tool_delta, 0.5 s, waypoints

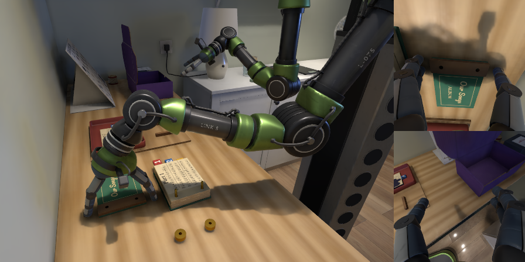R -46 254 1069, -81 59 8, 10 -1 100, 120, tips 0 -69 146, 12 68 147, -12 68 147. L -169 406 401, 0 100 0, -91 0 -41, 126, tips 0 75 145, 12 -74 147, -12 -74 147. Base. Camera 423, 1 47 88, 100 -2 0

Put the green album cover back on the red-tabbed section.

R500500500500500500501t500500500i500500500m500500500 L500500500500500500463t500481501i500519500m500519500 B500500500
